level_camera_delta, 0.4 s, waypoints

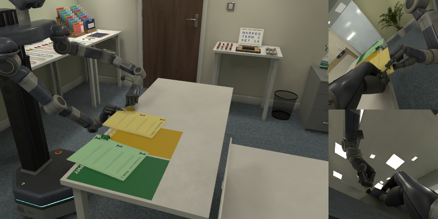R -239 720 1392, 96 -11 -24, -13 -99 -5, 0, tips 15 39 125, 16 53 126, 7 45 63, -10 43 56, -22 41 51. L -188 723 1434, -4 97 -25, 23 25 94, 0, tips 34 -65 102, 20 -42 63, 6 -39 64, -10 -37 59, -22 -37 54. Base. Camera 1490, 1 45 89, 100 -3 0

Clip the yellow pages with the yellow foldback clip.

R502502500500500500500t502520492i504479491m500500500r500500500l501499500 L499492500502500502500t499499500i500501500m500500511r500500500l500500501 B500500500
